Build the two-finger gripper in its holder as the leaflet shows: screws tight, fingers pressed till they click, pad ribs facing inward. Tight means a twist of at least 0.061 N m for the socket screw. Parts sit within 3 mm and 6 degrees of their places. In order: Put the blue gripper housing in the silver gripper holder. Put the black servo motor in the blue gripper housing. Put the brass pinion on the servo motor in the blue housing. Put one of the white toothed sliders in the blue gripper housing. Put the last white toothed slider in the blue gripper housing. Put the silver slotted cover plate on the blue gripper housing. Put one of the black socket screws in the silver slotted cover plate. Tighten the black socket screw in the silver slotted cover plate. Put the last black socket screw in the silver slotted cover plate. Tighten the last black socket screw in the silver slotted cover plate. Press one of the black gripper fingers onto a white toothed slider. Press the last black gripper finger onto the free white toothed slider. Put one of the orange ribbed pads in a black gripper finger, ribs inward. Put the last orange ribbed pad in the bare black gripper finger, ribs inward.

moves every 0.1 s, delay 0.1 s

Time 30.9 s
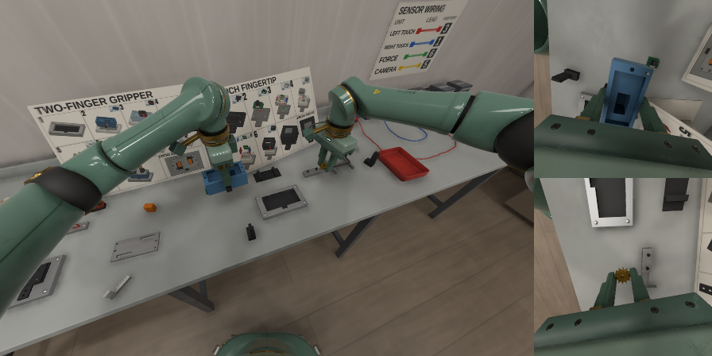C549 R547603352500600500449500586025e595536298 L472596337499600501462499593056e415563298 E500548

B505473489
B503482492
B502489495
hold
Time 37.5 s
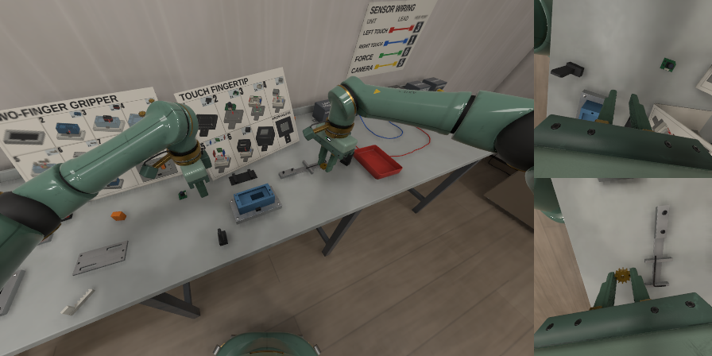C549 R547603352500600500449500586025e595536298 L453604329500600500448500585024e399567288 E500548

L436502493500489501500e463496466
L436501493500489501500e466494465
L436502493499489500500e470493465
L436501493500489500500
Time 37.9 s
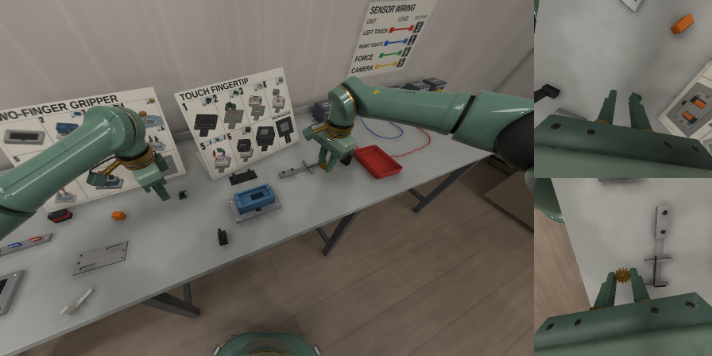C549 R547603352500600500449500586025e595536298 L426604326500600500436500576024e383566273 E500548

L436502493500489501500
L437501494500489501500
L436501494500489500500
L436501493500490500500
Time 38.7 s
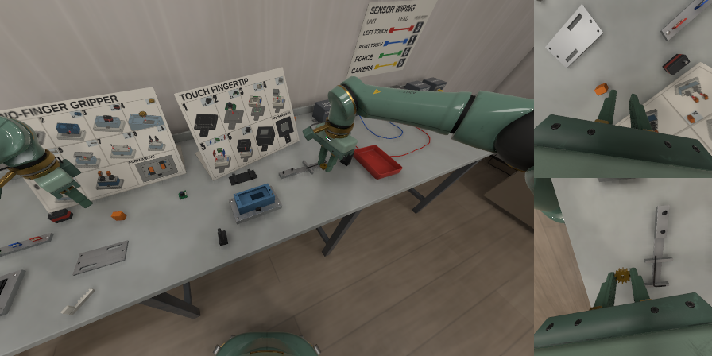C549 R547603352500600500449500586025e595536298 L369606321500600500415500552024e367555249 E500548

L437502493500492501500
L446503494500493500500
L456503495500495500500
L470503497500497501500
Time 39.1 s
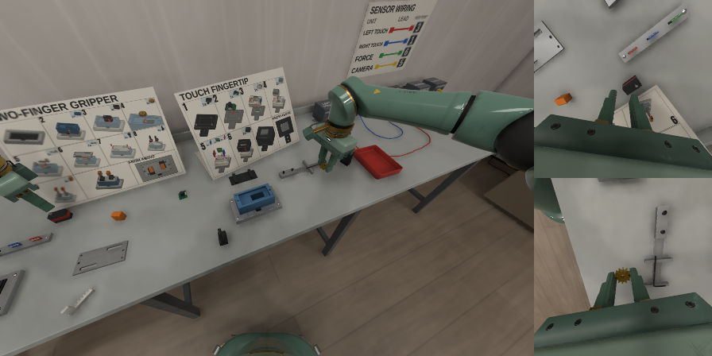C549 R547603352500600500449500586025e595536298 L348607319501600500410501544024e368555249 E500548

L481503498
L492502500
L497501500
L500500500
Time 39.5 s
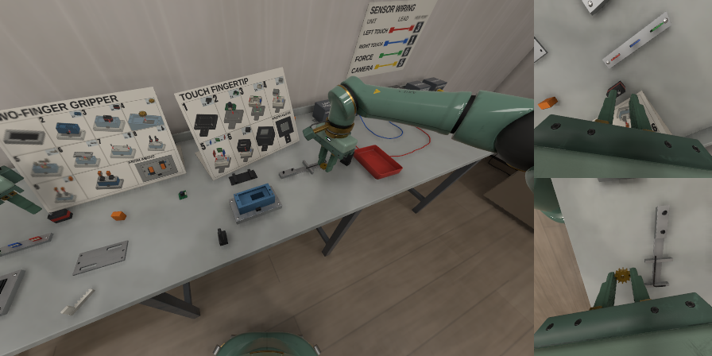C549 R547603352500600500449500586025e595536298 L341608319500600500409500542024e368556252 E500548

hold
hold
hold
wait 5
L504505501
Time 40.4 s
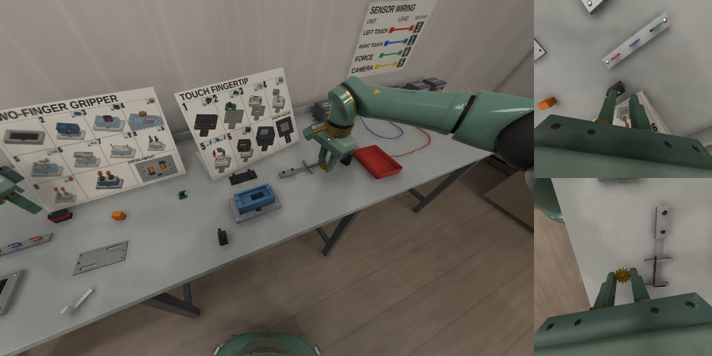C549 R547603352500600500449500586025e595536298 L341608319500600500409500542024e369556252 E500548

L507510503
L507514503
L504515502
L502514501
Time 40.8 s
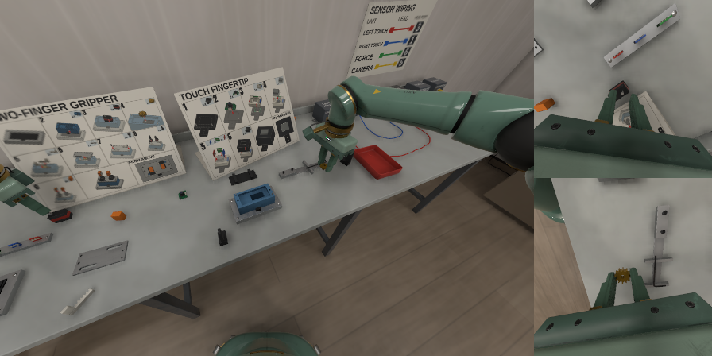C549 R547603352500600500449500586025e595536298 L343613320500600500409500542024e369558252 E500548

L501511500
L501507499
L500504499
hold
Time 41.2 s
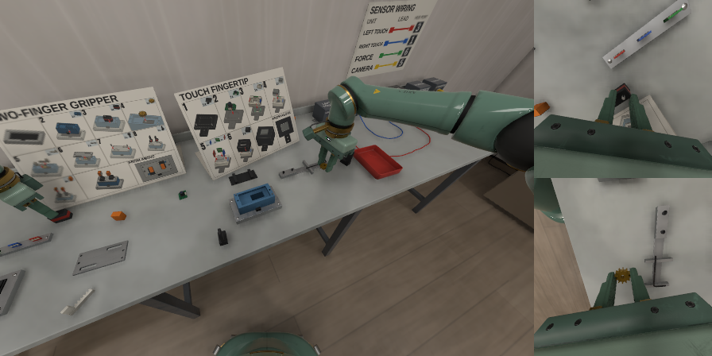C549 R547603352500600500449500586025e595536298 L344617320500600500409500542024e370560253 E500548

L500500500
hold
L500499500500500500477
hold
hold
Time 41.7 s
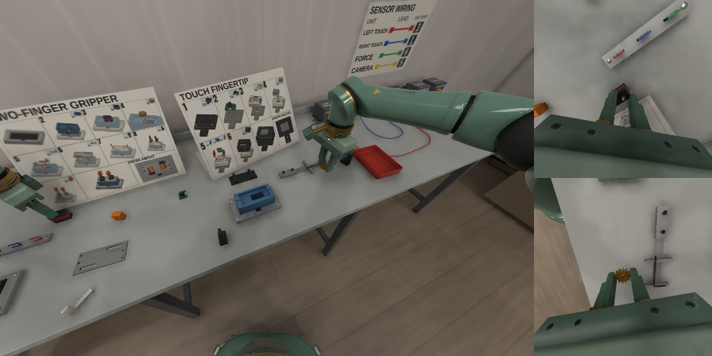C549 R547603352500600500449500586025e595536298 L343618320500600500409500542007e370560253 E500548

L501500499
hold
hold
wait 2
L500491500
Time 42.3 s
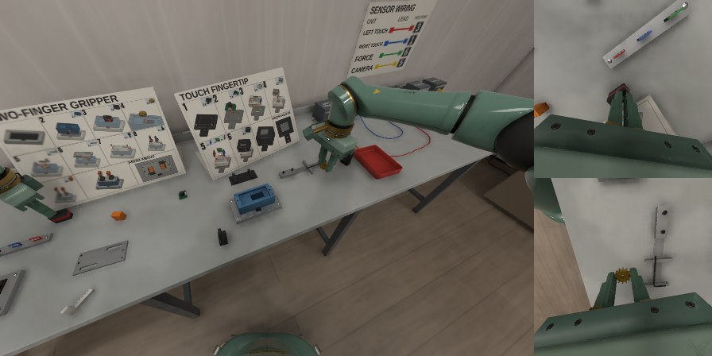C549 R547603352500600500449500586025e595536298 L344618320500600500409500542005e370560253 E500548

L501481500
L508465500
L519455501
L537460503
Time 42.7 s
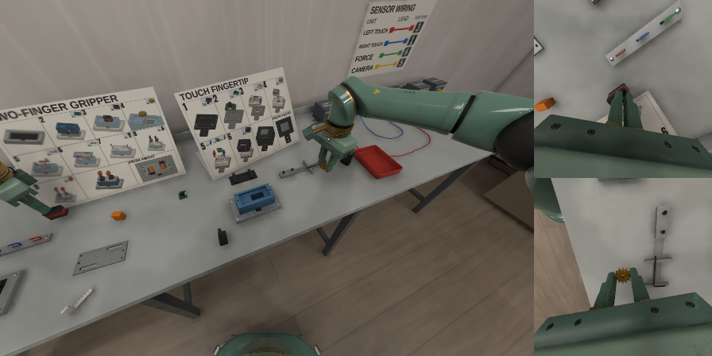C549 R547603352500600500449500586025e595536298 L345610320500600500409500542005e369557252 E500548

L553474505500500499500
L563486506
L567493506
L567496506500501499500
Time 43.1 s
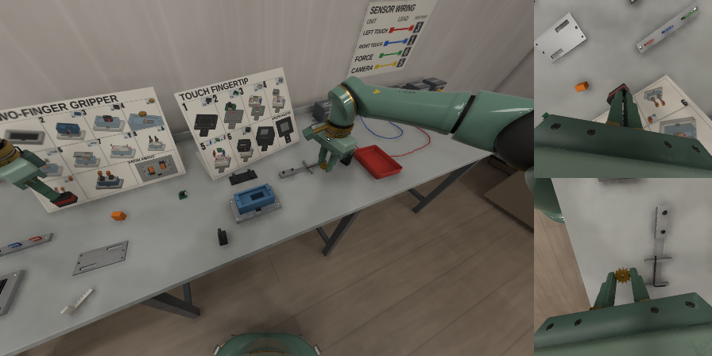C549 R547603352500600500449500586025e595536298 L364598322499600500409499542005e367553250 E500548

L568497506
L568497506500501499500
L567497506
L568497506499501499500
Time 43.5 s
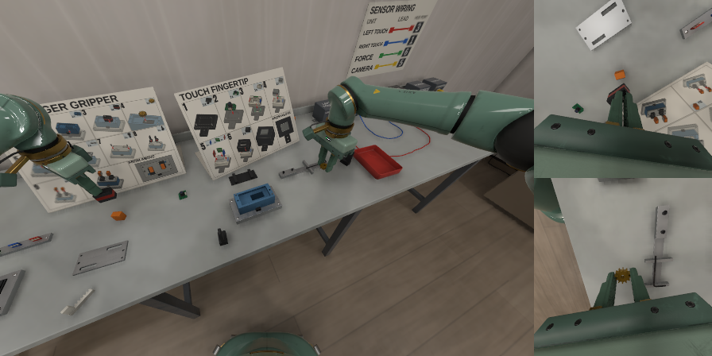C549 R547603352500600500449500586025e595536298 L392597324499600500410499543005e370556256 E500548

L567497506
L567497506500501499500
L567497506e527507536
L566497505500501499500e531506537
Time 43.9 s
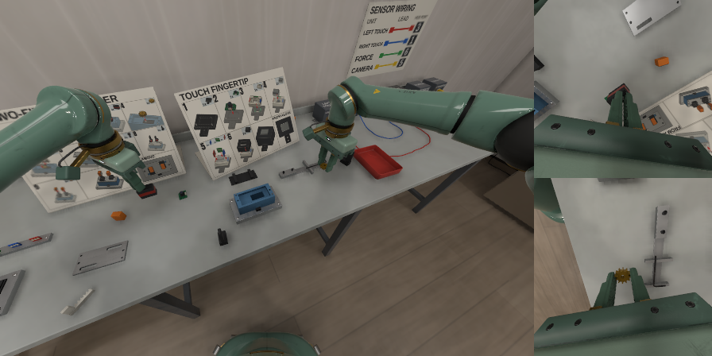C549 R547603352500600500449500586025e595536298 L420596327499600499410499544005e378558270 E500548

L567497505e535502538
L566497506e538499537
L567497506501501499500e543498535
L566497505e546498532
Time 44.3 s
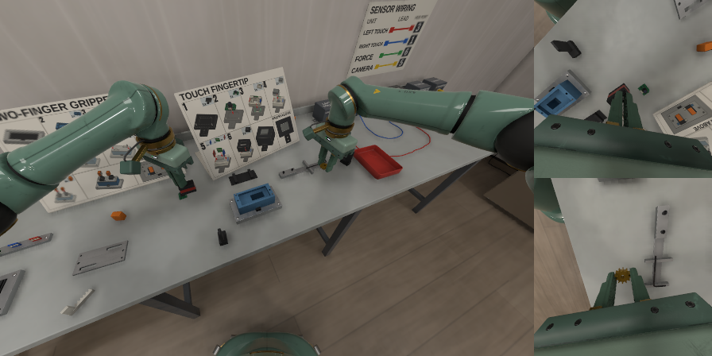C549 R547603352500600500449500586025e595536298 L448595329499600499411500545005e393559286 E500548

L565498505500501499500e549498529
L566501506e553501525
L564505506e555504520
L552513504501501500500
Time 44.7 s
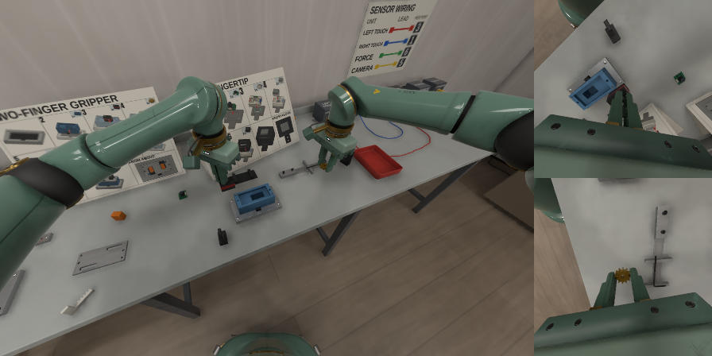C549 R547603352500600500449500586025e595536298 L475595331499600499411500546005e414558299 E500548

L538519502
L521519501
L507514501
L501508500
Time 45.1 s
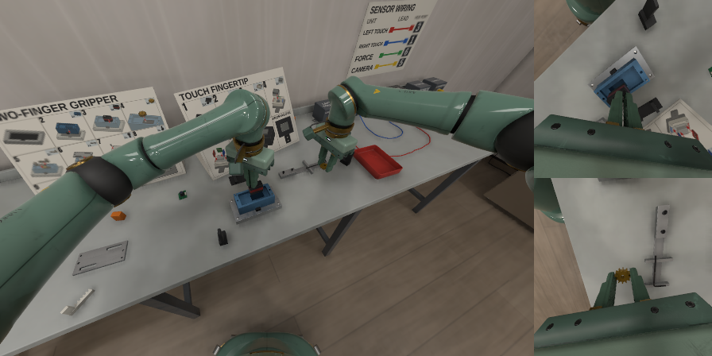C549 R547603352500600500449500586025e595536298 L492601332499600499412499547005e429562302 E500548

hold
hold
hold
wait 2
L499500500
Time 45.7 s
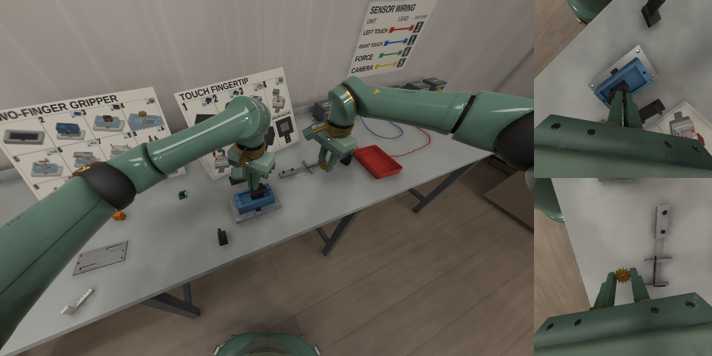C549 R547603352500600500449500586025e595536298 L492603333499600499412500547005e429564301 E500548

hold
hold
L499499499
hold
hold
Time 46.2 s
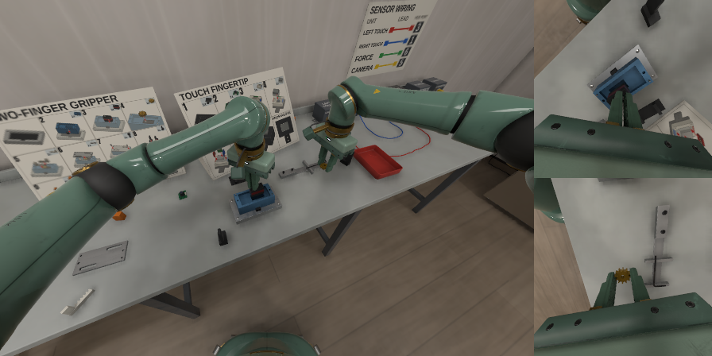C549 R547603352500600500449500586025e595536298 L492604333499600499412500547005e429564301 E500548

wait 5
L500501499
L501503499
L501504498500499499500
L501504498
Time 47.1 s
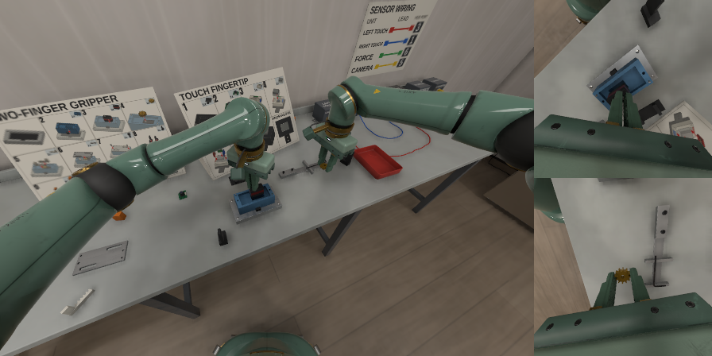C549 R547603352500600500449500586025e595536298 L492604333499600499412500547005e429564301 E500548

L500504499
L501505499
L501505499
L500505499
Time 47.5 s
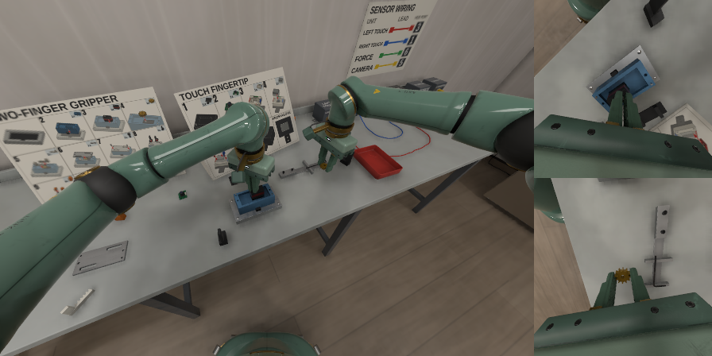C549 R547603352500600500449500586025e595536298 L492606332500600499411501546005e429566301 E500548

L499505499e502507497
L500506500
L500505500
L500505499
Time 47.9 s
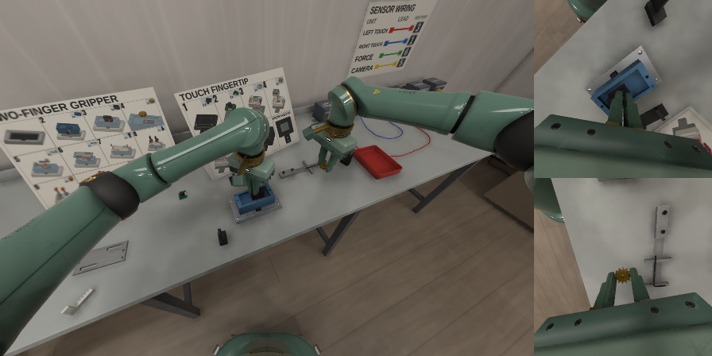C549 R547603352500600500449500586025e595536298 L492609332500600499411501546005e430569300 E500548

L500505499
L500505499
L500505500
L500505500
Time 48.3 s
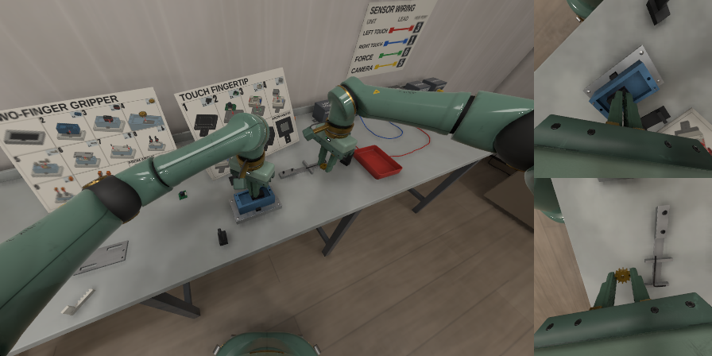C549 R547603352500600500449500586025e595536298 L493612332500600499411501546005e430570299 E500548

L500505499
L500505499
L500505499
L500505499
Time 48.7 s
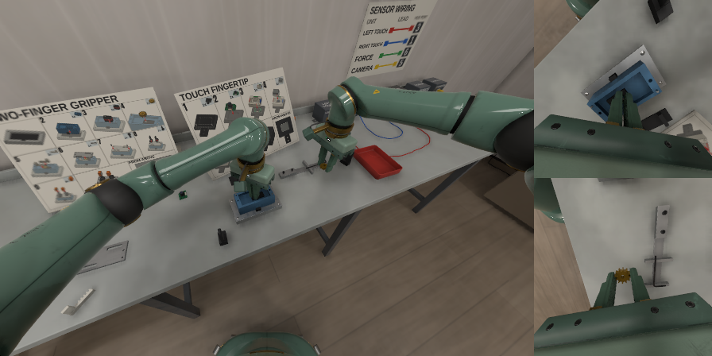C549 R547603352500600500449500586025e595536298 L492614332500600499411501546005e430572298 E500548

hold
hold
L500500500
hold
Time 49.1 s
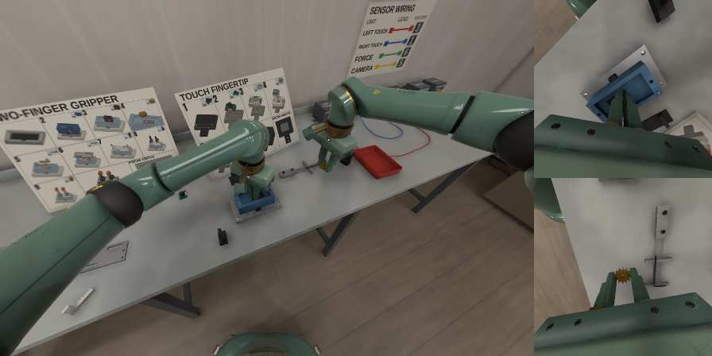C549 R547603352500600500449500586025e595536298 L493615332500600499411501546005e430572298 E500548

hold
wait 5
L500499500
L500499500500500500515
L500500499500500500506
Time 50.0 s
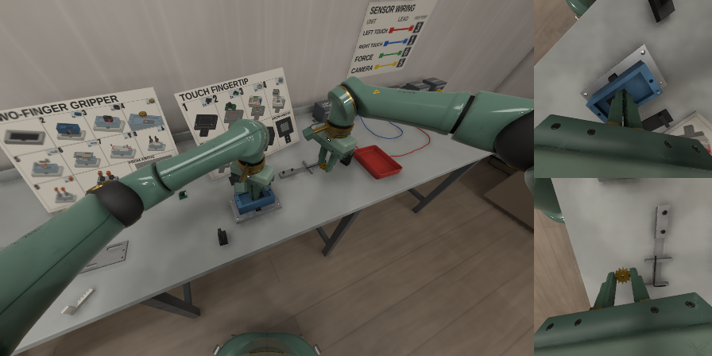C549 R547603352500600500449500586025e595536298 L493615333500600499411501546006e430572298 E500548

L500500499
hold
L500498500
L500495499
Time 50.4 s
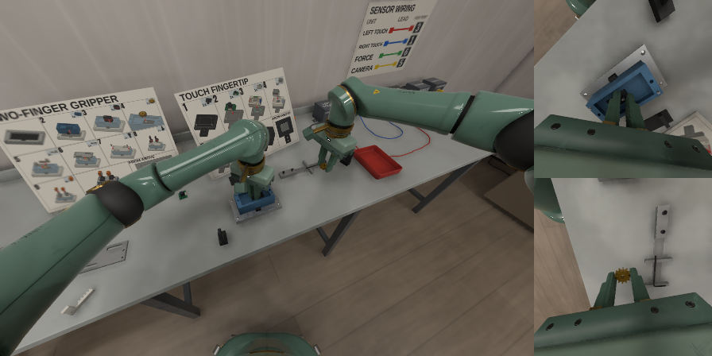C549 R547603352500600500449500586025e595536298 L493615332500600499411501546011e430572298 E500548

L500489499
L500479500
L500473500
L500478500500500501500
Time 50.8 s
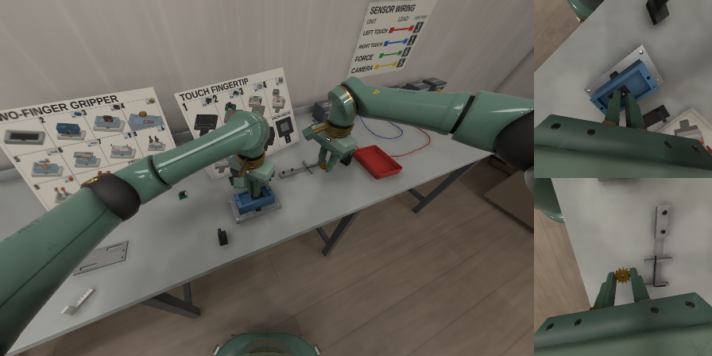C549 R547603352500600500449500586025e595536298 L493609332500600499411501546011e430569299 E500548

L500487499
L500495499
hold
hold
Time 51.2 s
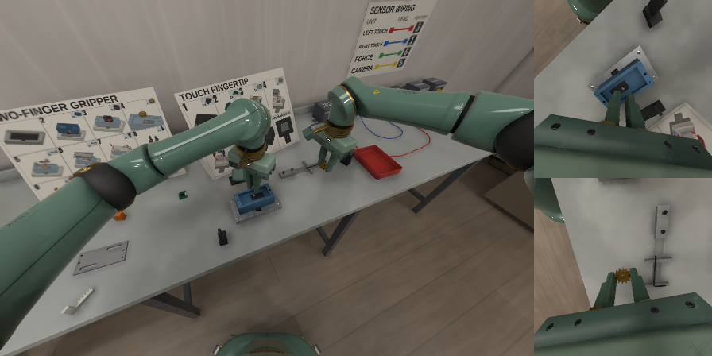C549 R547603352500600500449500586025e595536298 L493604332499600499411500546011e429564301 E500548

hold
B500505500
B501516501
B502530501
B502543502
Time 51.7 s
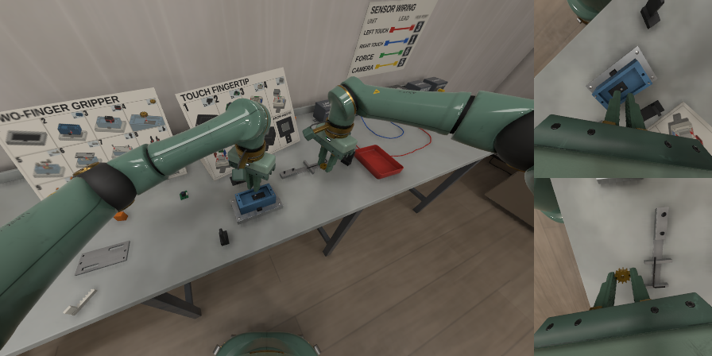C549 R547603352500600500449500586025e594536298 L492604332499600499411499546011e428564301 E500548

B502553503
B503559503
B503563502
B503562503
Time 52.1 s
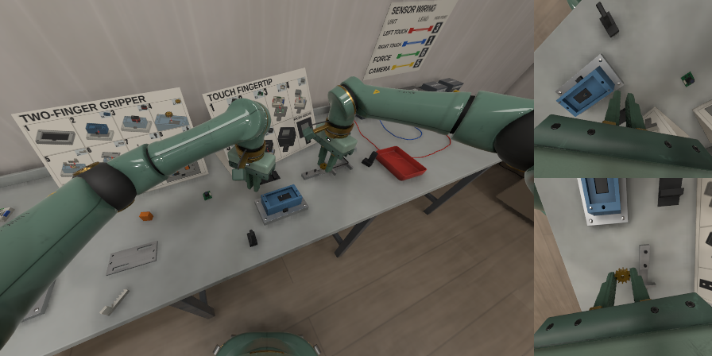C549 R547603352500600500449500586025e595536299 L492604332499600499411500546011e429564301 E500548

B503558503
B503553502
B502543502
B501530502
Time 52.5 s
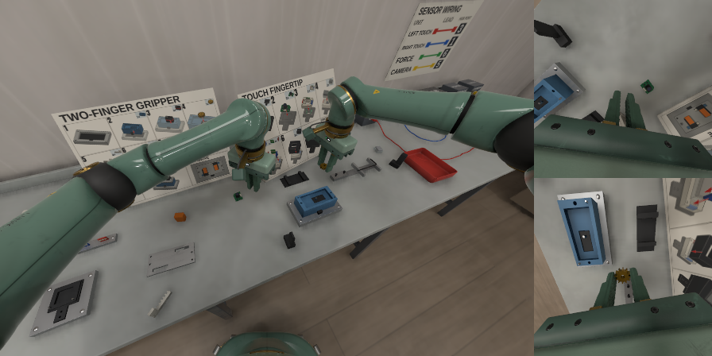C549 R547603352500600500449500586025e596536298 L493604332500600499411500546011e430564301 E500548

B500516501
hold
hold
hold
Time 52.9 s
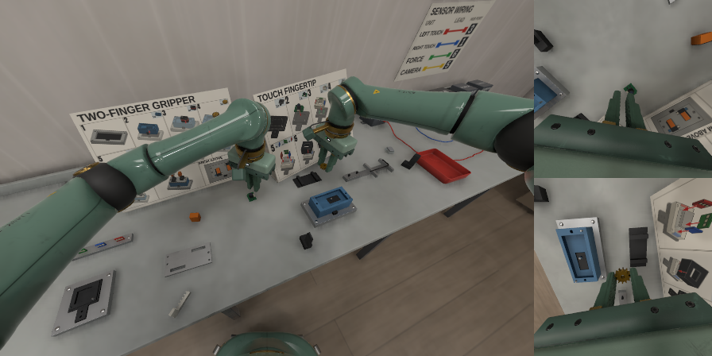C549 R547603352500600500449500586025e595536298 L493604332499600499411500546011e429564301 E500548

hold
hold
hold
R500499499 L499499499500500500514
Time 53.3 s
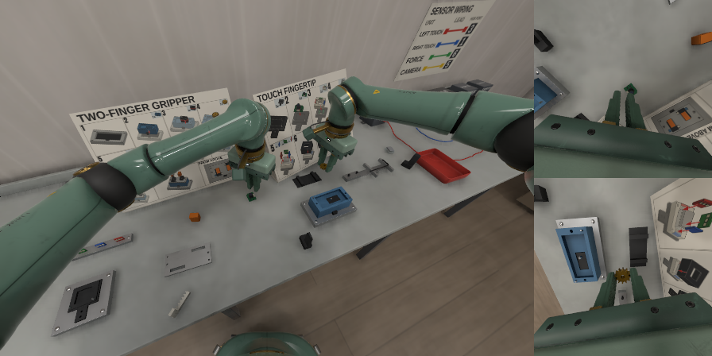C549 R547603352500600500449500586025e595536298 L493604332499600499411500546011e429564301 E500548

R501497495500497500500 L492500497500498500500
R502495489500491500500 L482500495500496500500
R503495481500479500500 L465500491500491500500
R504497475500467500500 L450500487500486500500
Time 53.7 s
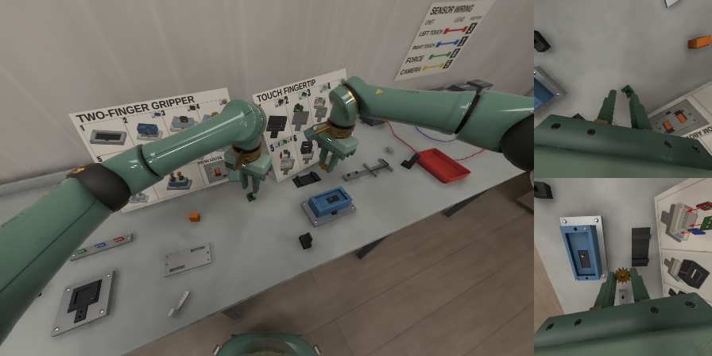C549 R548602350500600500444500583025e597535297 L489605331499600499410500544025e426564301 E500548

R505498473500459500500 L441500485500483500500e445499479
R505499474500457500500 L439500484500481500500e445499473
R505501474500456499500 L438501484499479500500e447495469
R505503475500458499500 L438501484499478501500e449492466
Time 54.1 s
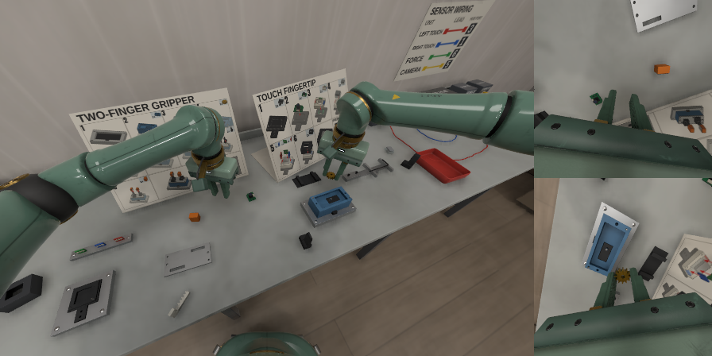C549 R550602340500600500409500541025e604532293 L466605326500600500402500522025e404563292 E500548

R504508477499466500500 L438500484499477501500e453491463
R503513481499476500500 L438500484499476500500e456490459
R502513488500488500500 L438501484500475500500e459488455
R501511494500496500500 L436501484500474501500e463485453
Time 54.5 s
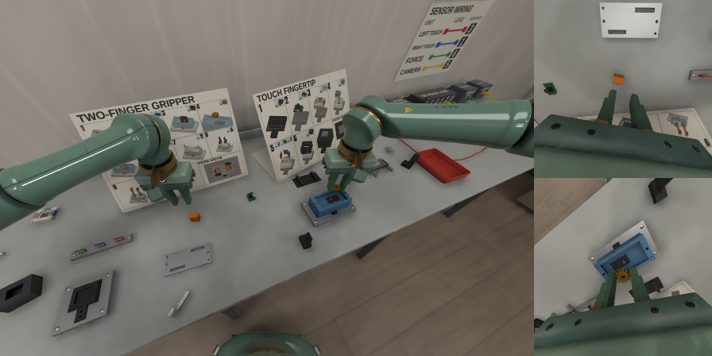C549 R551605330500600500400500492025e609532290 L441605320500600499401500489025e383560277 E500548

R500506498 L438500484500474501500e469483454
L439500484500473500500
L439501484500473500500
L439500484499473501500
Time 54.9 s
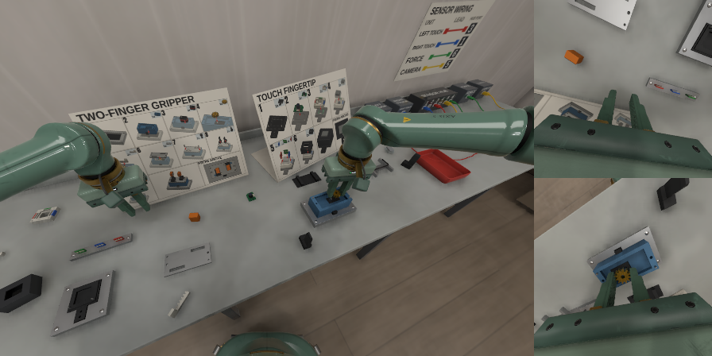C549 R552608329500600500401500489025e610533289 L415605313500600500412500452025e369553257 E500548

L439500484500474501500
L438500484500473500500
L438500483500473500500
L439500484500474501500
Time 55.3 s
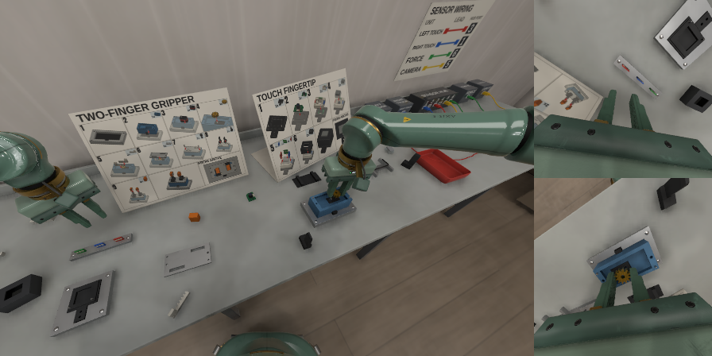C549 R552608329500600500401500489025e610533289 L389606307500600499438500422025e364543240 E500548

L439500484500475501500
L439500484500475500500
L439500484501476500500
L438500483501476501500
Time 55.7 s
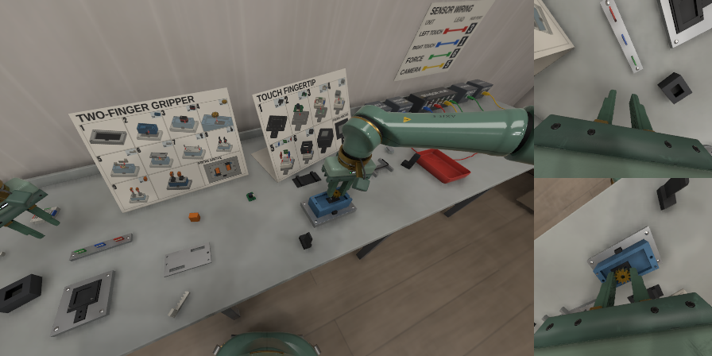C549 R552608329500600500401500489025e610533289 L360606300501600499475499403025e363535229 E500548

L439501483500478501500
L438501483500479501500
L439502484500480501500
L441503485500482501500
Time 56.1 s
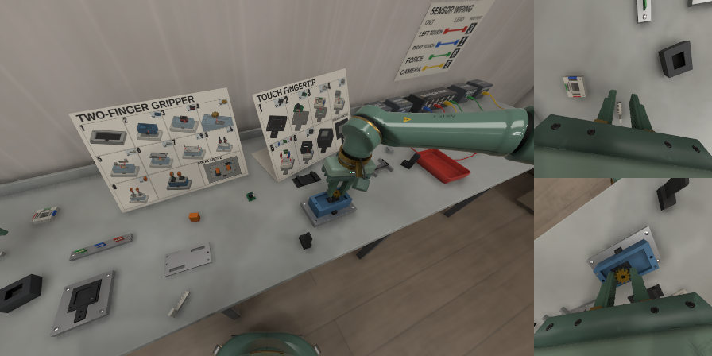C549 R552608329500600500401500489025e610533289 L334606293501600500507500400025e363535230 E500548

L449506487500486501500
L460508490500490501500
L475509493500494501500
L488509496
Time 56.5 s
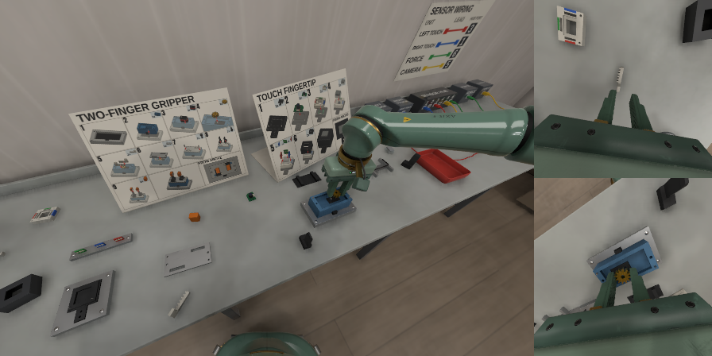C549 R552608329500600500401500489025e610533289 L315608289501600500525500403025e363541236 E500548

L496506499
L499502500
hold
hold
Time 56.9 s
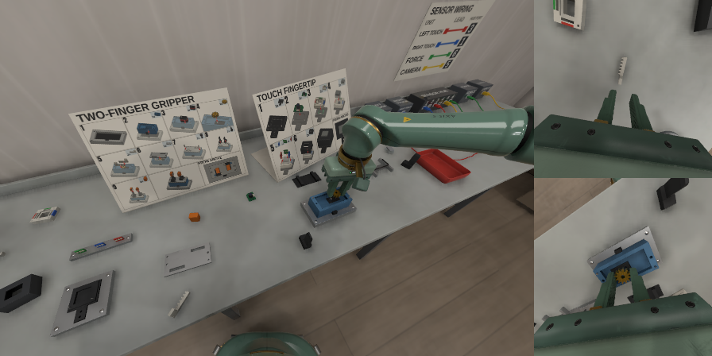C549 R552608329500600500401500489025e610533289 L312611288500600500527500404025e364543239 E500548

hold
hold
hold
R500500500
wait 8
R500500500
R499502500
